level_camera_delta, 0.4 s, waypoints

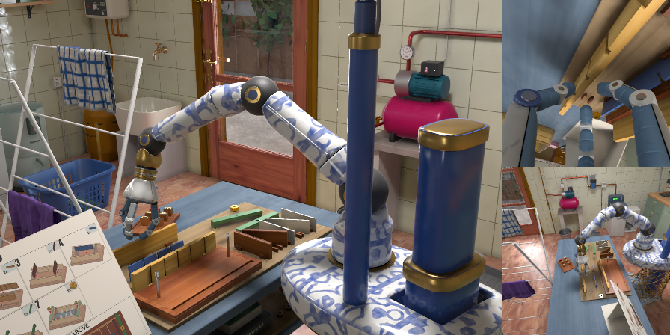R -330 692 1474, -23 94 -27, 76 0 -65, 32, tips 0 -24 147, 21 12 147, -21 12 146. Base. Camera 785, -1 33 94, 100 2 0

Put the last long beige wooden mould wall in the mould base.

R500524499500500500499t500500500i500499501m500500501 B500500500
